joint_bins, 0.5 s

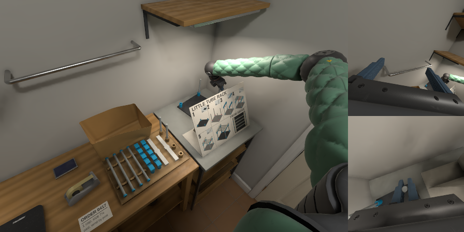R joints 83 56 -107 75 59 -77 114, 864 -669 165, 6 -54 -84, -99 -10 0, 11. L joints 58 92 -43 143 35 -32 -110, 620 331 680, 91 -40 -7, -39 -92 6, 110. Torso joints 848. Base. Head -22 45. Camera 137 -30 809, 65 -26 -71, -37 -93 0

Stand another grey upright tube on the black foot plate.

120 124 129 122 125 133 130 0 128 128 128 128 128 128 128 255 128 128 128 128 128 128
